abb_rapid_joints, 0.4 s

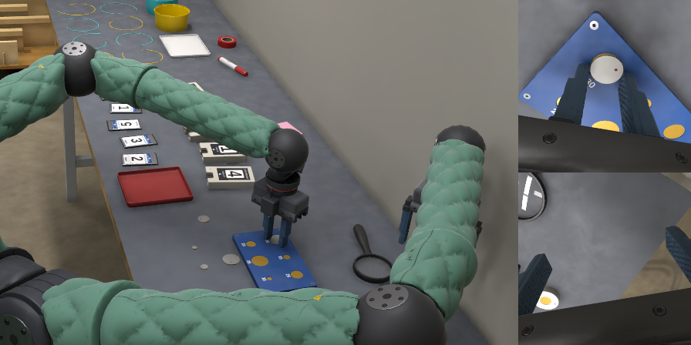R joints -10 112 13 100 111 -89 14, 645 -660 147, 0 0 -100, 0 -100 0, 110. L joints 103 -4 -95 87 103 -85 82, 646 -335 25, 0 0 -100, -13 -99 0, 29. Torso joints 460. Camera -557 -920 984, 76 40 -52, 51 -85 9
T_ROB_R: MoveAbsJ [-10.0,112.0,13.5,99.8,111.4,-88.6,14.1], vmax, fine, tool0;
T_ROB_R: g_MoveTo 110.0;
T_ROB_L: MoveAbsJ [102.6,-3.8,-94.8,86.6,102.6,-84.8,81.8], vmax, fine, tool0;
T_ROB_L: g_MoveTo 29.3;
Set_torso [459.7];

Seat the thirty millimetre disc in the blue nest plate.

T_ROB_R: MoveAbsJ [-9.9,111.9,13.4,99.8,111.4,-88.6,14.1], vmax, fine, tool0;
T_ROB_L: MoveAbsJ [102.5,-3.7,-94.8,86.8,102.5,-84.6,82.0], vmax, fine, tool0;
T_ROB_L: g_MoveTo 26.0;
